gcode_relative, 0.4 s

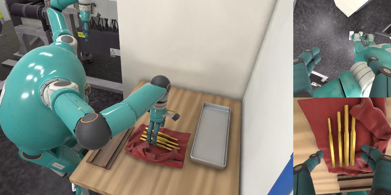R 423 -352 924, 0 0 -100, -64 -77 0, 93, tips 0 -55 146, 12 55 147, -12 54 146. L 197 328 1101, -10 -1 -99, -1 -100 1, 106, tips 0 62 145, 12 -61 146, -12 -61 146. Base. Camera 209 -950 1583, 21 77 -60, 97 -26 1

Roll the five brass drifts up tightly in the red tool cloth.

T1 G91 G1 X2.4 Y-1.0 Z-15.5
T2 G91 G1 X0.0 Y0.0 Z0.0 A0.0 B0.0 C0.0 S106.9
